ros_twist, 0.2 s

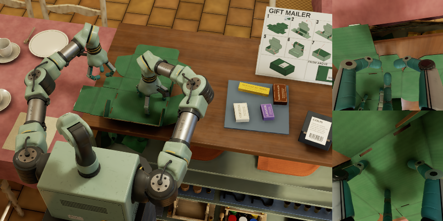R 556 -49 17, -1 1 -100, -51 86 2, 100, tips 0 -58 146, 51 29 147, -50 29 147. L 635 181 50, -1 -11 -99, 92 39 -5, 30, tips 0 23 133, 20 -12 133, -19 -11 132. Base. Camera -640 -412 1555, 60 15 -79, 21 -98 -3

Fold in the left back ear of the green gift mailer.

right_twist: {linear: {x: 0.001, y: -0.003, z: 0.001}, angular: {x: 0.01, y: -0.01, z: -0.02}}
right_gripper: {position: 0.086}
right_thumb: {thumb_x: 0.000, thumb_y: 0.000, thumb_z: 0.000}
right_index: {index_x: 0.000, index_y: 0.000, index_z: 0.000}
right_middle: {middle_x: 0.000, middle_y: 0.000, middle_z: 0.000}
left_twist: {linear: {x: 0.013, y: -0.001, z: -0.102}, angular: {x: -0.01, y: 0.01, z: 0.23}}
left_gripper: {position: 0.029}
left_thumb: {thumb_x: 0.000, thumb_y: 0.000, thumb_z: 0.000}
left_index: {index_x: 0.000, index_y: 0.000, index_z: 0.000}
left_middle: {middle_x: 0.000, middle_y: 0.000, middle_z: 0.000}
cmd_vel: {linear: {x: 0.000, y: 0.000}, angular: {z: 0.00}}
